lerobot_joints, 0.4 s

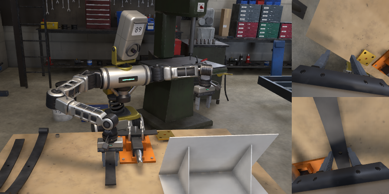R joints 87 47 -99 92 -93 79 65, 478 -236 12, 0 0 -100, -31 -95 0, 44. L joints 103 71 -86 110 -81 103 -136, 390 330 181, 0 0 -100, 5 -100 0, 64. Torso joints 389. Base. Camera 1520 -584 720, -85 42 -33, 43 90 3
{"right_j1.pos": 86.8, "right_j2.pos": 46.7, "right_j3.pos": -99.0, "right_j4.pos": 92.4, "right_j5.pos": -92.8, "right_j6.pos": 78.8, "right_j7.pos": 64.5, "right_grip.pos": 40, "left_j1.pos": 102.7, "left_j2.pos": 70.6, "left_j3.pos": -86.2, "left_j4.pos": 109.9, "left_j5.pos": -80.6, "left_j6.pos": 103.4, "left_j7.pos": -136.4, "left_grip.pos": 58, "t1.pos": 389.5, "forward.pos": 0.0, "left.pos": 0.0, "turn_left.pos": 0.0}

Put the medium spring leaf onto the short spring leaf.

{"right_j1.pos": 91.0, "right_j2.pos": 52.2, "right_j3.pos": -97.1, "right_j4.pos": 98.0, "right_j5.pos": -90.5, "right_j6.pos": 83.6, "right_j7.pos": 59.6, "right_grip.pos": 31, "left_j1.pos": 102.7, "left_j2.pos": 70.8, "left_j3.pos": -86.2, "left_j4.pos": 110.0, "left_j5.pos": -80.6, "left_j6.pos": 103.3, "left_j7.pos": -136.5, "left_grip.pos": 58, "t1.pos": 389.7, "forward.pos": -0.1, "left.pos": 0.0, "turn_left.pos": 0.0}
